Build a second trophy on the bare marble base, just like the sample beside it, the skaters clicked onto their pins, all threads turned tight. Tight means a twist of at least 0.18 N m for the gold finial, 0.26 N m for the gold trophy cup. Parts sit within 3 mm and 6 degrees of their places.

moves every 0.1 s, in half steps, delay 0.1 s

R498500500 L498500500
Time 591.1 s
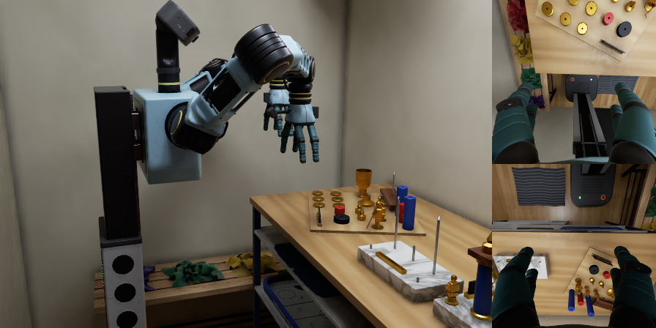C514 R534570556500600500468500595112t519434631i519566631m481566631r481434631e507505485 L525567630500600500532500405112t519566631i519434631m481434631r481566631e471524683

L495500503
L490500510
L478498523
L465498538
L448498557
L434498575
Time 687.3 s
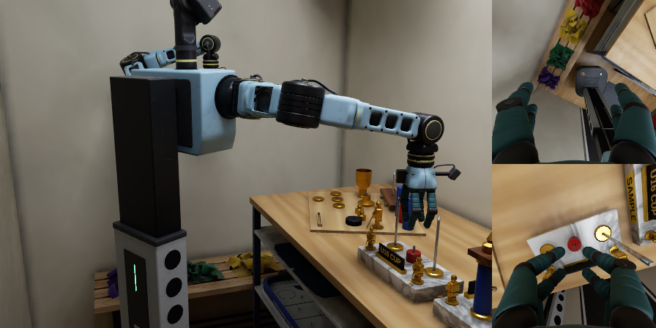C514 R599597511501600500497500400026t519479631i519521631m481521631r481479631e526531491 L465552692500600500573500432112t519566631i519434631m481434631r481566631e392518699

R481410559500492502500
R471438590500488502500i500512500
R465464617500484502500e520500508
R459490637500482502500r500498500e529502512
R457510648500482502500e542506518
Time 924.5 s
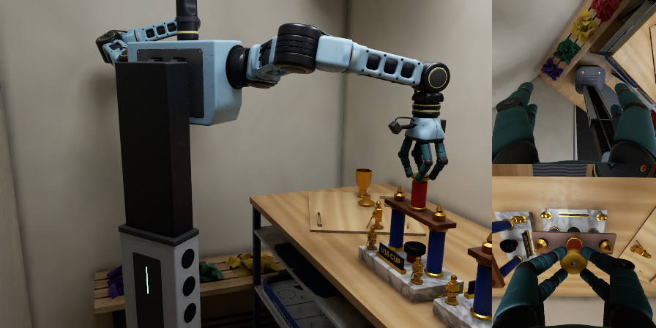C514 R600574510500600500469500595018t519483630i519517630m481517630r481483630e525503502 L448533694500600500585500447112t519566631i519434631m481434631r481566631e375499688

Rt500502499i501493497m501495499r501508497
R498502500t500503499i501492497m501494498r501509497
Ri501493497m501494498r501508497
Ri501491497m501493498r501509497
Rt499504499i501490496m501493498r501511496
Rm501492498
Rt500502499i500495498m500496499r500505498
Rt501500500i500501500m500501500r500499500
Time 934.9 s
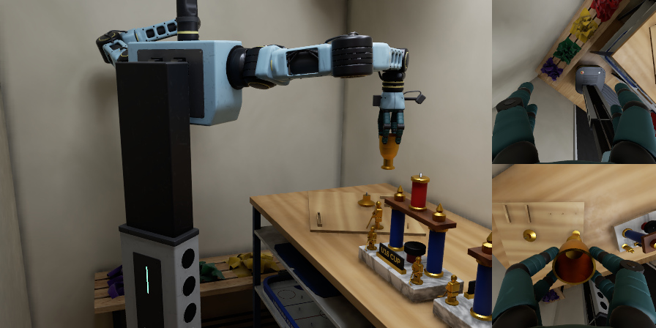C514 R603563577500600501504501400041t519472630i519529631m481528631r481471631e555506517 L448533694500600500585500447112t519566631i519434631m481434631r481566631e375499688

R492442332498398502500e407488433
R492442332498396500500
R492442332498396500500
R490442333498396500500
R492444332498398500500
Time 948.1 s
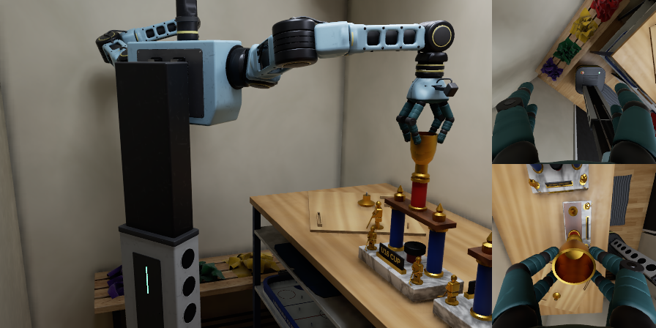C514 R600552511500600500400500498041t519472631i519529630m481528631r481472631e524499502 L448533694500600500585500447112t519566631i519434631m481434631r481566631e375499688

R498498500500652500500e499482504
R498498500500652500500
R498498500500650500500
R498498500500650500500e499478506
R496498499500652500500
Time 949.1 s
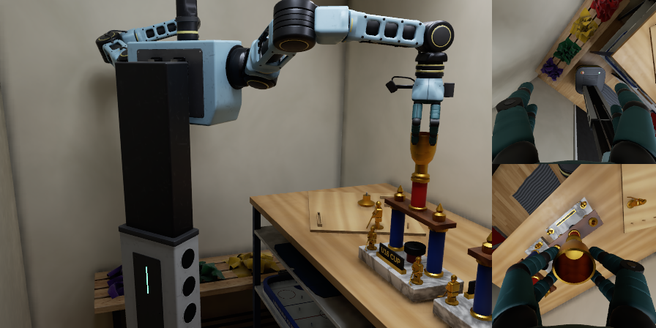C514 R600552511500600500554500584041t519472631i519528630m481528631r481472630e524489505 L448533694500600500585500447112t519566631i519434631m481434631r481566631e375499688

R496498501500600500500t500506499i500492499m500491499r500509499
R498498500500562500500t500502500i500497500m500497500r500503500
Rt500499500i500501500m500501500r500499500
Rt500497500i500503500m500503500r500497500
Rt500495500i500505500m500505500r500495500
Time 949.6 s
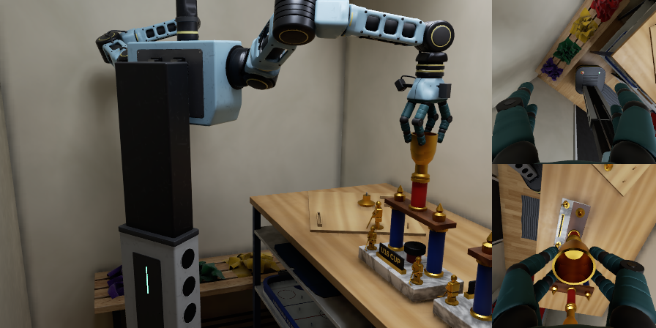C514 R600552511500600500586500551044t519470631i519530631m481530631r481470631e524487507 L448533694500600500585500447112t519566631i519434631m481434631r481566631e375499688

Rt500492500i500508500m500508500r500492500
Rt500494500i500506500m500506500
Rr500496500
R496500499500496500500
R496500499500476500500
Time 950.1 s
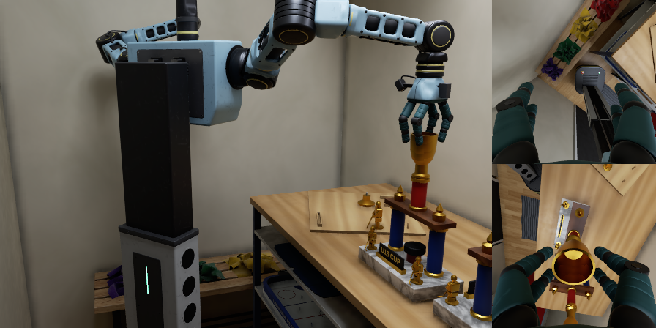C514 R600552511500600500586500551058t519463631i519537631m481537631r481463631e524487507 L448533694500600500585500447112t519566631i519434631m481434631r481566631e375499688

R498500498500448500500e496514493
R498498498500410500500
R498498498500380500500
R498498500500360498500e498530488
R498498500500352498500
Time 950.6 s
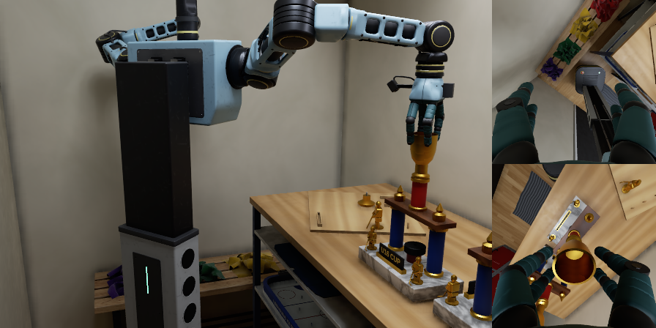C514 R600552510500600500539500592058t519463631i519537631m481537631r481463631e524490505 L448533694500600500585500447112t519566631i519434631m481434631r481566631e375499688

R498498500500348498500
R498498498500348500500e502528491
R498500498500348500500
R498500500500350500500
R498500500498348500500e501524494
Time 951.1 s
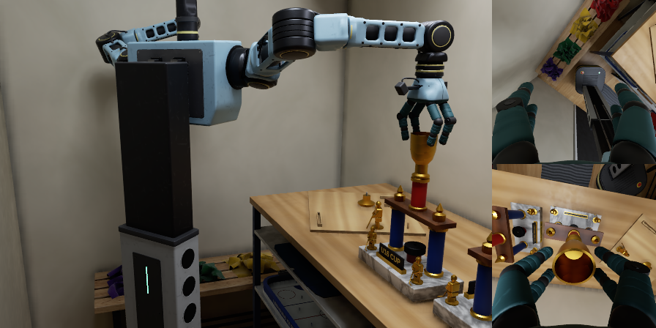C514 R600552510500600501446500584058t519463631i519537631m481537631r481463631e524495503 L448533694500600500585500447112t519566631i519434631m481434631r481566631e375499688

R498498500498348500500
R498498500500348498500
R498498498500348500500e501520496
R498500498500348500500
R498500498500348500500
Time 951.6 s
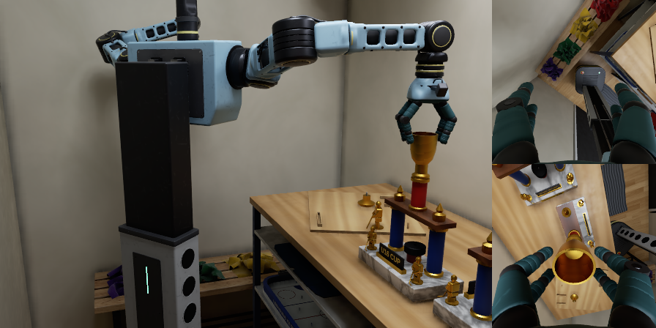C514 R600552510500600500402500480058t519463631i519537631m481537631r481463631e524500502 L448533694500600500585500447112t519566631i519434631m481434631r481566631e375499688

R498500500500350500500e504518497
R498498500500350500500
R498498500500348498500
R498498498500348498500e502514498
R498498498500348500500
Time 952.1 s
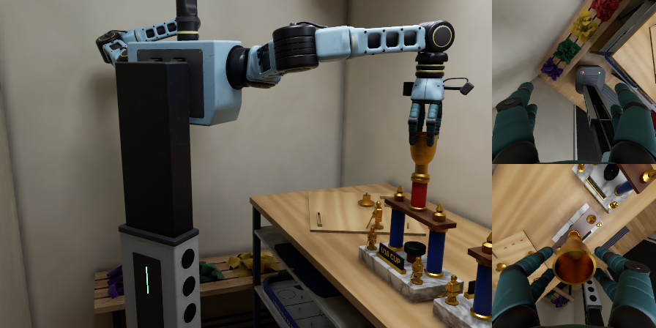C514 R600552510500600500472500404058t519463631i519537631m481537631r481463631e524503501 L448533694500600500585500447112t519566631i519434631m481434631r481566631e375499688

R498498498500348500500e502518498
R498500498500348500500
R498500500500348500500
R498500500500348500500e504512499
R498498500500352500500
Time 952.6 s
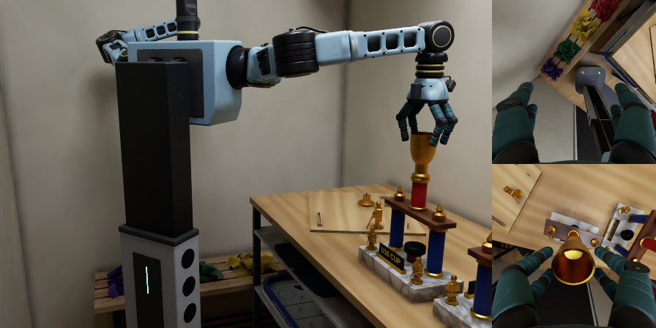C514 R600552510500600500572500431058t519463631i519537631m481537631r481463631e525506501 L448533694500600500585500447112t519566631i519434631m481434631r481566631e375499688

R498498500500374500500
R498498498500400500500
R498498498500438500500
hold
hold
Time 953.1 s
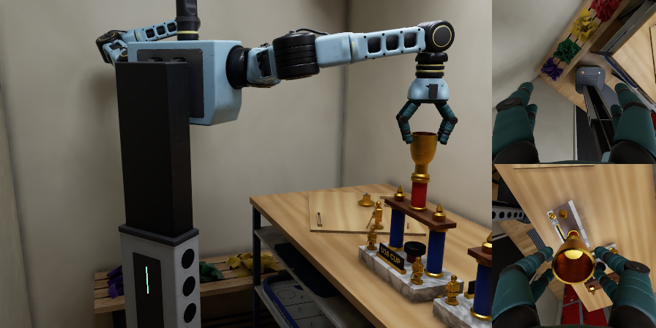C514 R600552510500600500599500490058t519463631i519537631m481537631r481463631e525507501 L448533694500600500585500447112t519566631i519434631m481434631r481566631e375499688

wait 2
R496500501
Rt500506500i500495500m500495500r500505500
R496500501t500510500
Rt500505500i500495500m500495500r500505500
Rt500505500i500495500m500495500r500505500
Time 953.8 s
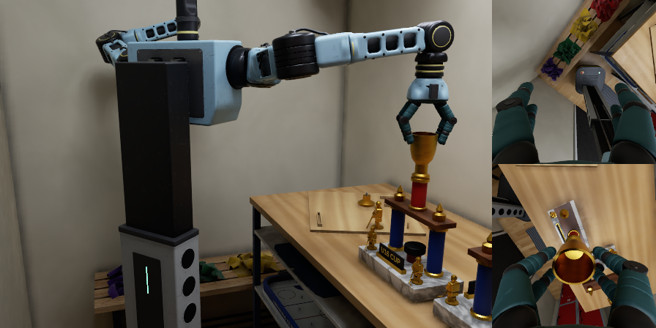C514 R600552510500600500600500491047t519470631i519533631m481533631r481467631e525507501 L448533694500600500585500447112t519566631i519434631m481434631r481566631e375499688

Rt499500500i500495500m500495500r500505500
Ri500495500m500495500r500505500
Rt500502500i500497500
Rt500507499i500493499m500492499r500507499
Rt500510498i500488497m500487497r500513497
hold
R498498500500504500500e502508500
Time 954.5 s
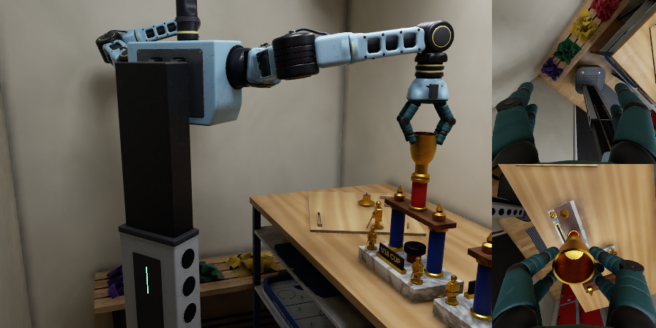C514 R600552511500600500600500491041t519471631i519529631m481529631r481472631e525507501 L448533694500600500585500447112t519566631i519434631m481434631r481566631e375499688

R498498500500524500500
R498498500500552500500r500511498
R498498498500590500500
R498498498500620500500e498494500
R498498498500640500500
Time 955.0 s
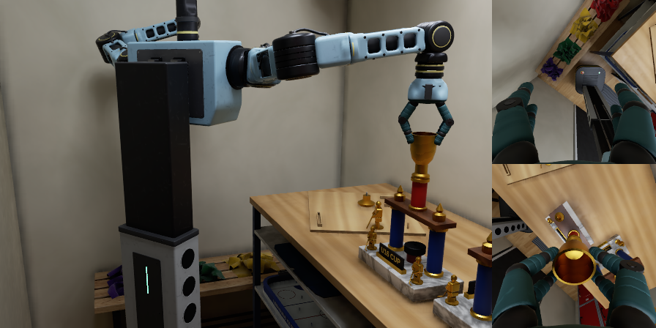C514 R600552511500600500587500451041t519471631i519529631m481529631r481472631e525506501 L448533694500600500585500447112t519566631i519434631m481434631r481566631e375499688

R498498498500650500500
R498498498500652500500e496488501
R498498498500652500500
R498498498500652498500e498494500
R498498498500652498500
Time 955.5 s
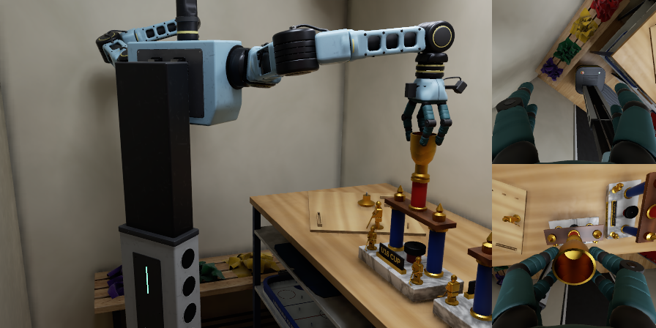C514 R600552511500600500498500400041t519471631i519529631m481529631r481472631e524504501 L448533694500600500585500447112t519566631i519434631m481434631r481566631e375499688

R498498500500652498500
R498498498500652500500e498486502
R498500498500652500500
R498500498500652500500
R496498499500652500500e498486502
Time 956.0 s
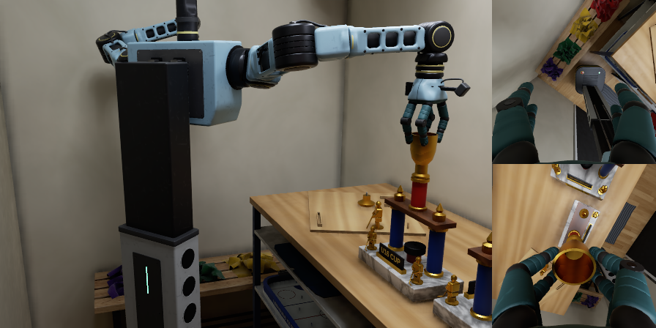C514 R600552511500600500410500455041t519471631i519529631m481529631r481472631e524501502 L448533694500600500585500447112t519566631i519434631m481434631r481566631e375499688

R496498499500652500500
R498498498500652500500
R498498498500652500500e499482504
R496498501500652500500
R496500501500652500500
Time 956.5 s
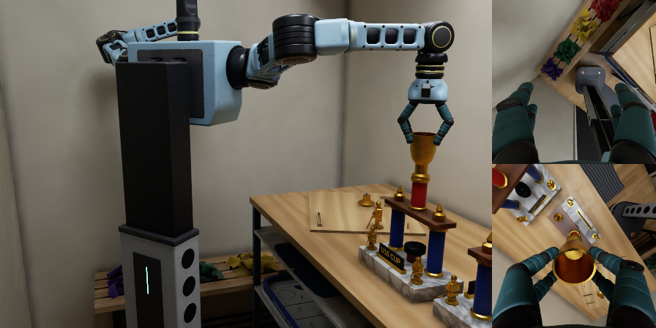C514 R600552510500600500419500559041t519471631i519529631m481529631r481472631e524498503 L448533694500600500585500447112t519566631i519434631m481434631r481566631e375499688

R498500500500652500500e499478506
R496498499500652500500
R498498498500652500500e499480506
R498498498500652500500
R498500500500652500500
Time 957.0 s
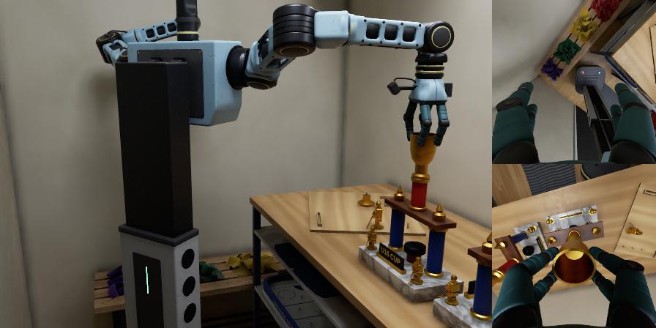C514 R600552510500600500514500599041t519471631i519529630m481529631r481472631e524493504 L448533694500600500585500447112t519566631i519434631m481434631r481566631e375499688

R498500500500648500500e500474510
R498500500500628500500
R498498500500600500500t500506499i499492499m499491498r499508498
R498498498500560500500t500502500i500497500m500497500r500503500
R498498498502530500500t500499500i500501500m500501500r500499500
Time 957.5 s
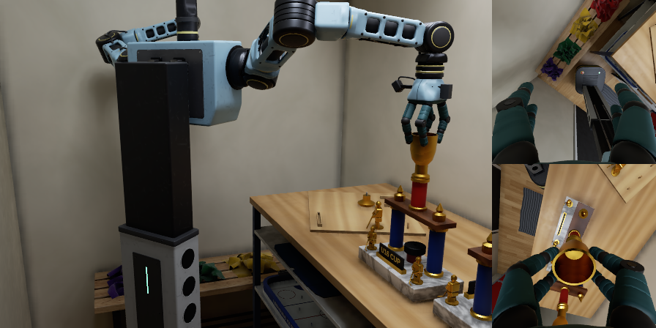C514 R600552510500600500584501555042t519471631i519529631m481529631r481471631e524488506 L448533694500600500585500447112t519566631i519434631m481434631r481566631e375499688

Rt500497500i500503500m500503500r500497500
Rt500495500i500505500m500505500r500495500
R498500500t500492500i500508500m500508500r500491500
Rt500494500m500506500r500493500
Rt500497500i500504500r500496500
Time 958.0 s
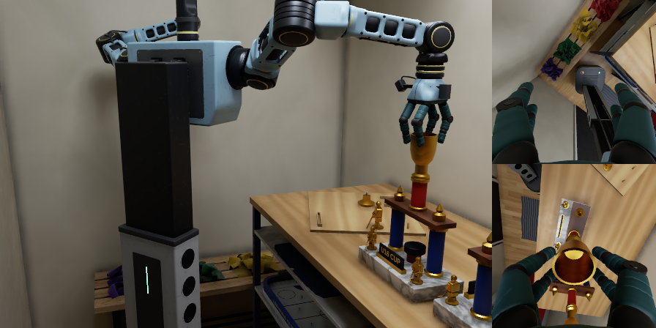C514 R600552510500600501586500551054t519465631i519535631m481535631r481465631e524487506 L448533694500600500585500447112t519566631i519434631m481434631r481566631e375499688

R496498501498496500500i500501500m500501500
R496498499500476498500
R498498498500448498500e496514493
R498500498500410500500
R498500498500380500500
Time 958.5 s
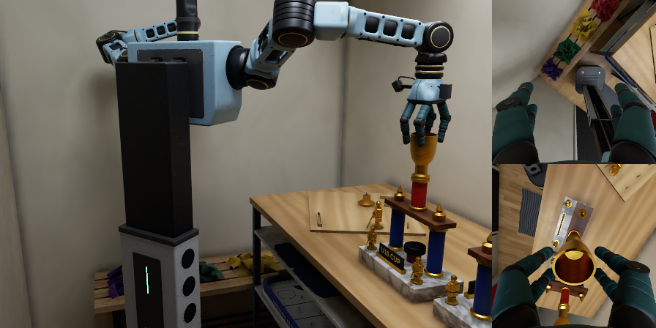C514 R600552511500600500571500570058t519463631i519537631m481537631r481463631e524489505 L448533694500600500585500447112t519566631i519434631m481434631r481566631e375499688

R498500498500360500500e500530488
R498498500500352500500
R498498500500348500500
R498498500500348500500e500528492
R498498500500348500500
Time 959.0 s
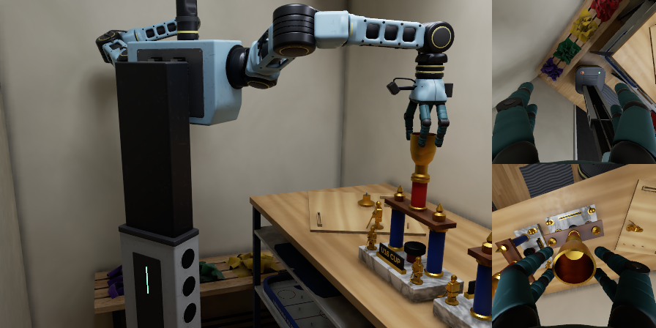C514 R600552510500600500476500597058t519463631i519537631m481537631r481463631e524494503 L448533694500600500585500447112t519566631i519434631m481434631r481566631e375499688

R498498500500348498500
R498498500500348498500e501524494
R498500498500348498500
R498500500500348500500
R498500498498348500500e505520497
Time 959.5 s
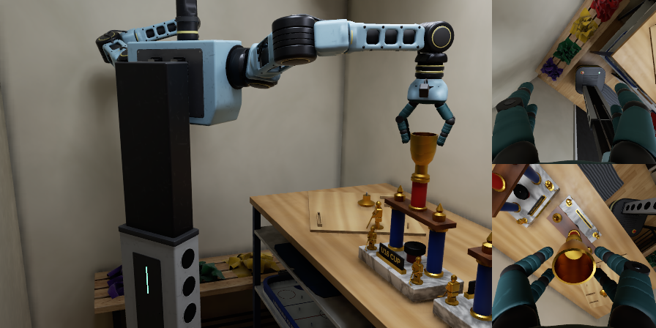C514 R600552510500600500403500523058t519463631i519537631m481537631r481463631e524499502 L448533694500600500585500447112t519566631i519434631m481434631r481566631e375499688

R498498500500348500500
R498498500500350500500
R498498498500350500500e502514498
R498500498500348498500
R498500498500348498500e497516496
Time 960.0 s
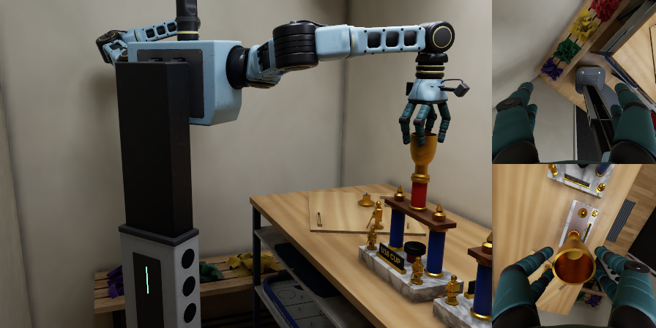C514 R600552510500600500434500425058t519463631i519537631m481537631r481463631e524503502 L448533694500600500585500447112t519566631i519434631m481434631r481566631e375499688

R498498498500348500500
R498498500500348500500e502518498
R498498500500348500500
R498500500500348500500
R498500498500348500500e504512499
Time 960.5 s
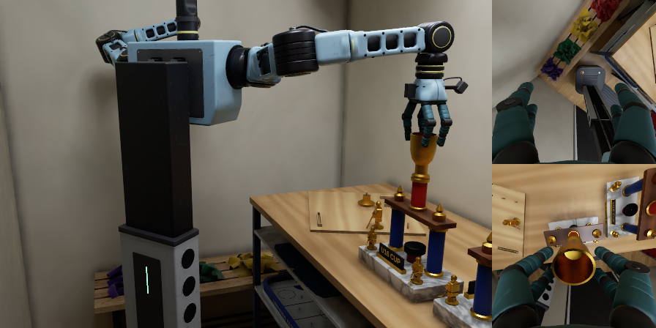C514 R600552510500600500536500407058t519463631i519537631m481537631r481463631e524505501 L448533694500600500585500447112t519566631i519434631m481434631r481566631e375499688

R498498498500348500500
R498498498500352500500
R498498500500374500500e502510500
R498500500500400500500
R498500500500440500500
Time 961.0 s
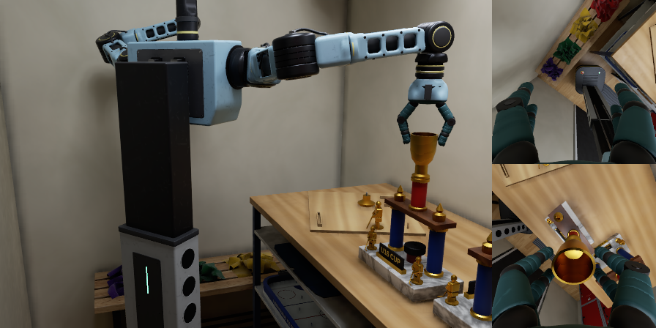C514 R600552510500600500597500478058t519463631i519537631m481537631r481463631e525507501 L448533694500600500585500447112t519566631i519434631m481434631r481566631e375499688

R498498498500470500500
hold
hold
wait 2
R496498503t500505500i500495500m500494500r500505500
Rm500490500
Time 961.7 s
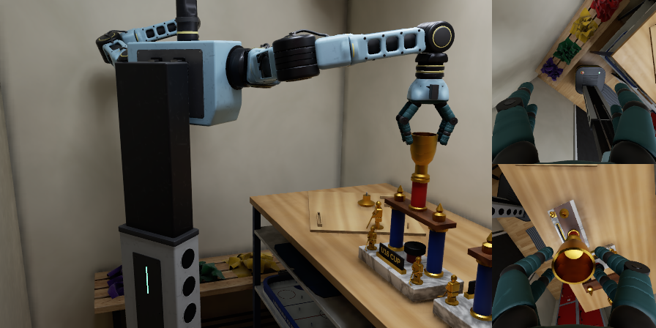C514 R600552510500600500600500491057t519464631i519537631m481537631r481463631e525507501 L448533694500600500585500447112t519566631i519434631m481434631r481566631e375499688

Rt500505500i500495500m500495500r500505500
Rt500505500i500495500m500495500r500505500
Rt500505500i500495500m500500499r500505500
Ri500495500r500505500
Rt500502500i500497500m500495499
Rt500505499i500492499m500489498r500508498
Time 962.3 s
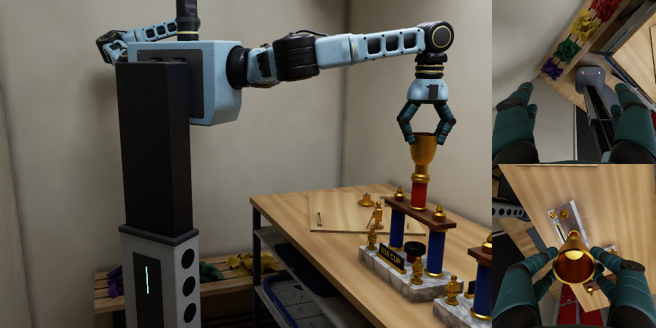C514 R600552511500600500600500490044t519470631i519531631m481531631r481470631e525507501 L448533694500600500585500447112t519566631i519434631m481434631r481566631e375499688

Rt500508498i500487497m500483497r500513497
Ri500486497
R498498498500504500500t500508498i500488497m500486497
R498498498500524500500
R498498498500550500500
R498498498500590500500e500498500
R498498498500620500500
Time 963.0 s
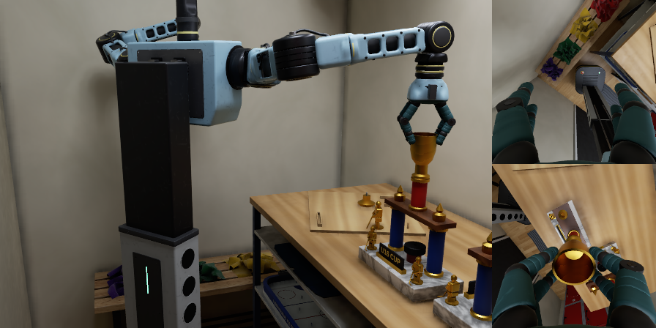C514 R600552511500600500598500480042t519471631i519529631m481529631r481471631e525507501 L448533694500600500585500447112t519566631i519434631m481434631r481566631e375499688

R498498498500642500500
R498498498500650500500e498494500
R498498500500652500500
R498498500500652498500
R496498501500652498500
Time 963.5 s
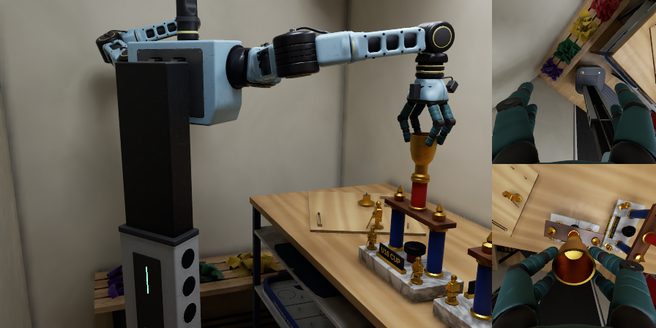C514 R600552511500600500530500405042t519471631i519529631m481529631r481471631e525505501 L448533694500600500585500447112t519566631i519434631m481434631r481566631e375499688

R496498501500652498500e496488501
R498498498500652500500
R498498500502652500500
R498498500500652500500e498488502
R498498500500652500500
